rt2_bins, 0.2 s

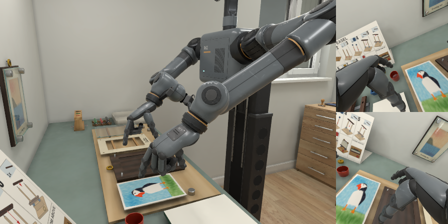R 538 181 151, 2 25 -97, 99 -15 -2, 69, tips 17 -12 122, 29 103 124, 6 44 75, -13 40 67. L 544 409 148, 0 -23 -97, -99 -12 3, 69, tips 17 12 122, 29 -103 124, 6 -44 75, -13 -40 66. Base. Camera 735 886 425, -38 -89 -23, -92 39 0

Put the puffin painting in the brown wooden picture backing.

0 128 136 107 126 130 128 121 128 136 129 127 121 128 128 128 128 128 128 128 128 121 107 128 128 128 121 128 120 129 127 136 128 128 128 128 128 128 128 128 128 128
